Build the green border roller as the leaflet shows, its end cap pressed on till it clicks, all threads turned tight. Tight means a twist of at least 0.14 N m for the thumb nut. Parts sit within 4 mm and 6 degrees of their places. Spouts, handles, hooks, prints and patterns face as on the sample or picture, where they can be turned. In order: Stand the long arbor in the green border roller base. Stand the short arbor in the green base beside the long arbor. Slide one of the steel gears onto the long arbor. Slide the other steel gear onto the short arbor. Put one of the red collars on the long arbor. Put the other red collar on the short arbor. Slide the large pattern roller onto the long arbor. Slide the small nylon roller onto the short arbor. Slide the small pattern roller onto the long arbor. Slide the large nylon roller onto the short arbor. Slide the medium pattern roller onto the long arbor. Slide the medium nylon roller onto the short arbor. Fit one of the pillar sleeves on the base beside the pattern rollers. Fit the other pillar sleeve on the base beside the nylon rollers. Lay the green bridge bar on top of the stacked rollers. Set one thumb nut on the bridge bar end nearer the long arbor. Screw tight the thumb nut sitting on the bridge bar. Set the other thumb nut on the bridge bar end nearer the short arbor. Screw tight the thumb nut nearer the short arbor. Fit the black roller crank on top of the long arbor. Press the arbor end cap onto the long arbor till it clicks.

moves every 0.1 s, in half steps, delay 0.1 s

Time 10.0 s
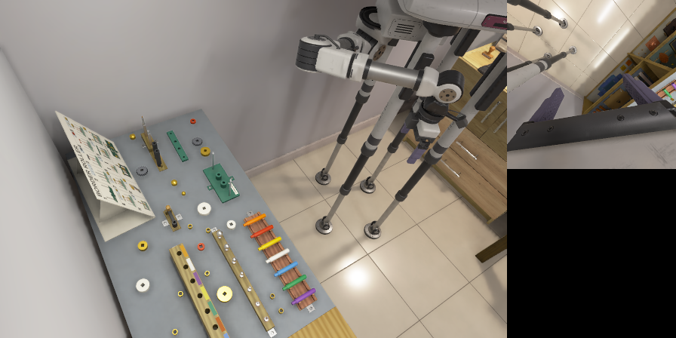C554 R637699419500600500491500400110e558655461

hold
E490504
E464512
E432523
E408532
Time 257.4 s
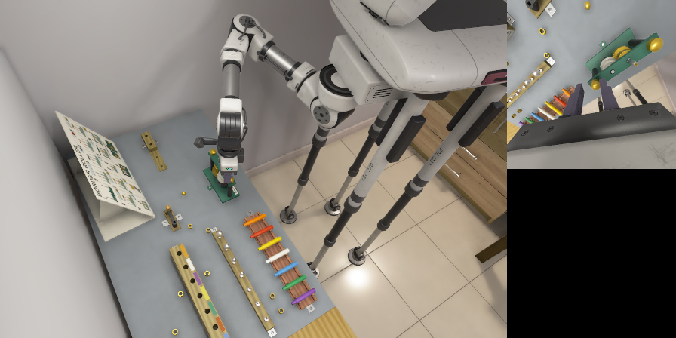C554 R501733405500600499493501600033e508666495

R455514466500538500500
R454518468500538500500
R454518468500536500500
R454518468499536502500
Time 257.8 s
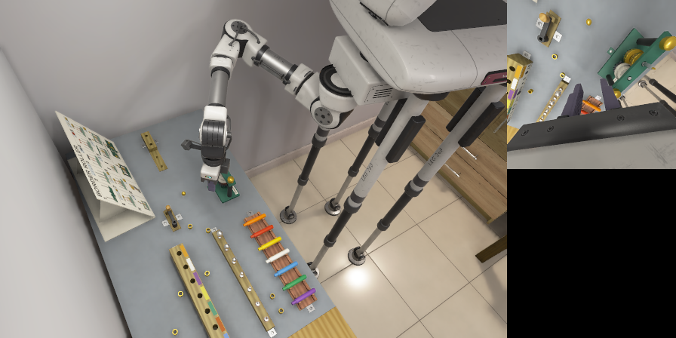C554 R490736397501600500524500597033e501666485

R454518468499538502500
R454518468500538500500
R455516466500536500500
R455516466500536500500
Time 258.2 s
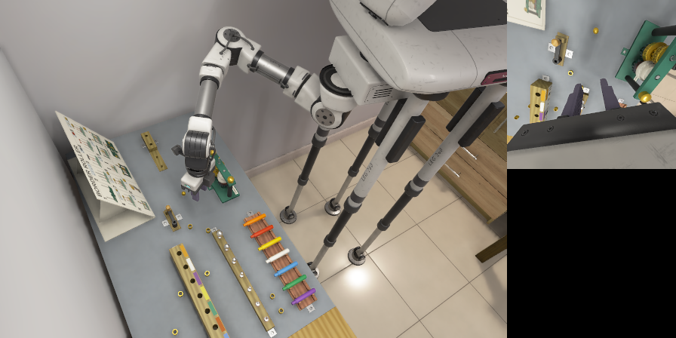C554 R480740389501600500550500586033e496668477

R454518468499536502500
R456518469499536502500
R457518467500536500500
R458518470500536500500
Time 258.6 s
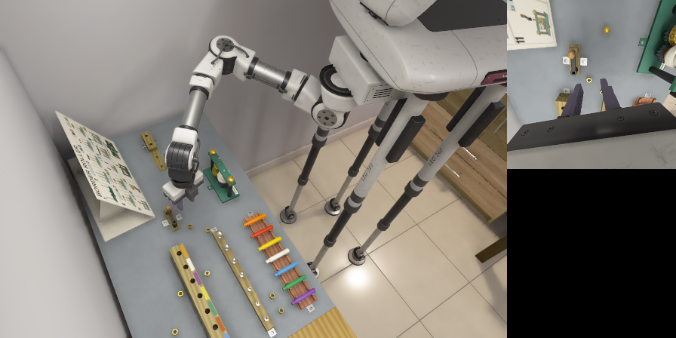C554 R471743383501600499570500572033e493670470

R464516474500528500500
R474512482499520502500
R487512490499512502500
R495514497
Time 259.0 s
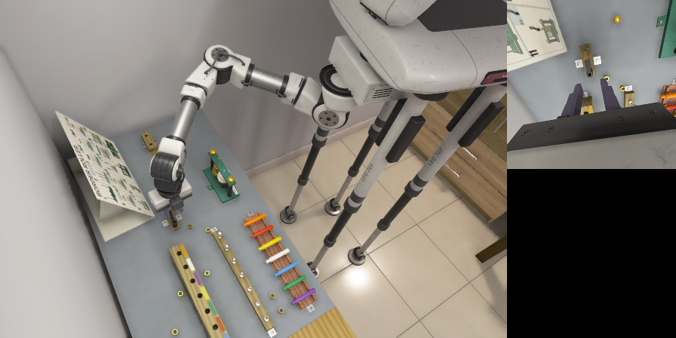C554 R464747377501600499583500555033e491672463

R498512499
hold
hold
R500500500
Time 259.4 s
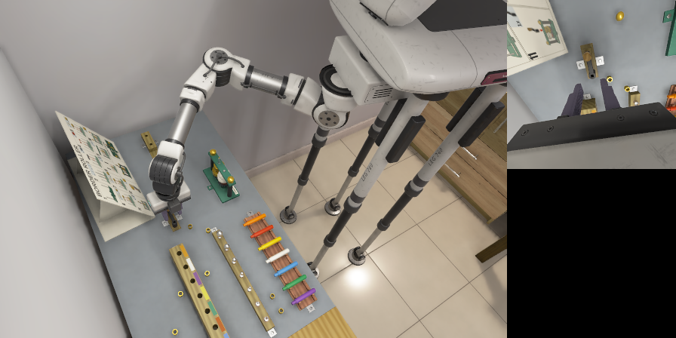C554 R463749377500600499585500553033e490673462

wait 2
R502518501
R503536499500502500500
R501552498
R500558500502502501500
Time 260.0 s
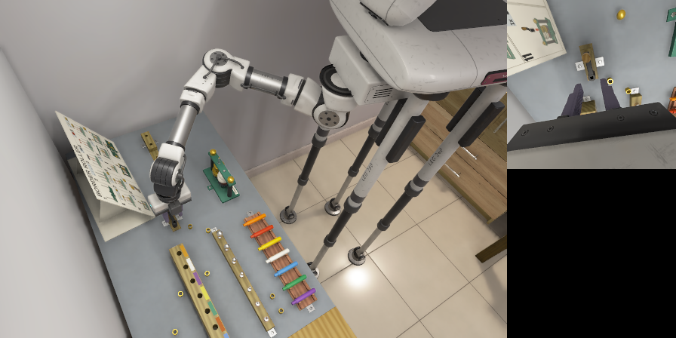C554 R463754377500600499585500553033e490677462

R502550501
R502536501500502500500
R500524500e498524499
R498514499500500500467e500516500
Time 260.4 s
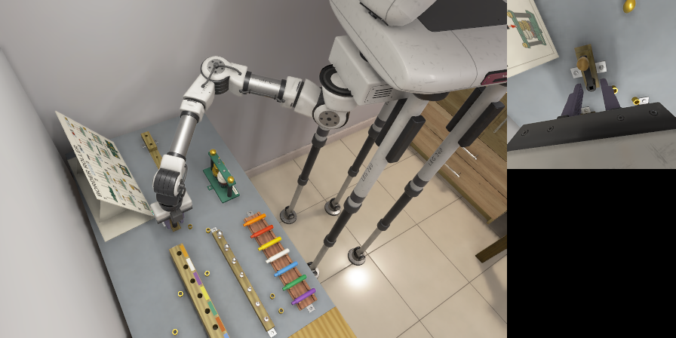C554 R464763377500600500586500552033e489680461

R499508502
R499504502
hold
hold
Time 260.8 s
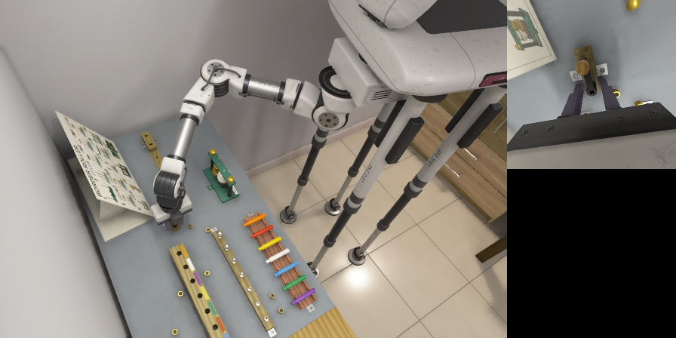C554 R463765377500600500585500552029e489682461

hold
hold
hold
hold
R502480501
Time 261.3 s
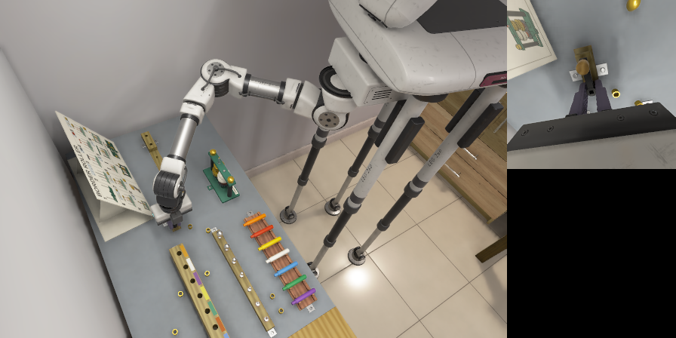C554 R463765377500600500585500552015e489682461

R503460502500496500500
R510446515500484500500
R520444529500474500500
R526454534498468499500
